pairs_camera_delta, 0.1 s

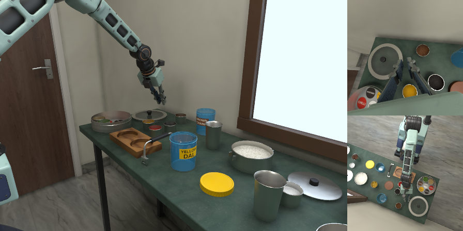R -61 -75 1051, 25 62 74, 90 14 -42, 16. Camera 375, 0 -95 -31

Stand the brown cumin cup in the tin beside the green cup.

position x=+44 y=+6 z=+20 rotation rx=+0.2 ry=+5.9 rz=+1.2
